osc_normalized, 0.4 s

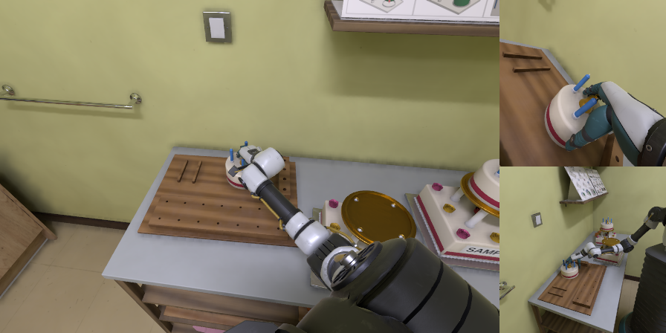R 552 -468 86, 28 -9 -96, 90 -31 29, 96, tips 15 -12 123, 21 105 124, 4 106 125, -12 107 122, -28 104 102. Base. Head -41 44. Camera 53 -59 717, 54 -47 -70, -66 -76 0

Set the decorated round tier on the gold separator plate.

[-0.001, -0.001, -0.002, 0.000, 0.000, 0.000, -0.50, 0.000, 0.102, 0.003, 0.000, -0.101, 0.007, 0.000, -0.091, 0.001, 0.000, -0.076, 0.000, 0.005, -0.052, 0.029, 0.000, 0.000, 0.000, 0.000, 0.000]
